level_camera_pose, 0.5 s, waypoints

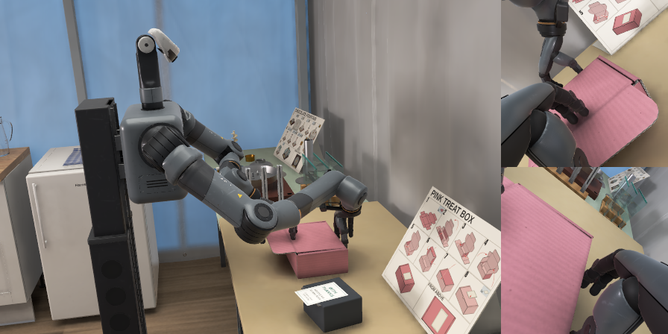R 248 723 1607, 1 100 0, 0 0 100, 60, tips 17 8 123, 27 85 125, 6 85 125, -16 85 121. L 41 688 1581, 9 100 1, -99 9 -7, 78, tips 16 1 124, 28 -93 125, 6 -94 125, -17 -94 121. Base. Camera 1562, -2 28 96, 100 6 0
R562681652501600500500500600060t500500500i500500500m500500500r500500500 L510672645509600501401509493078t500500500i500500500m500500500r500500500 B500500500

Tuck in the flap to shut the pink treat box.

R561681652501600500500500600060 L513676645530595502405530493077m500501500
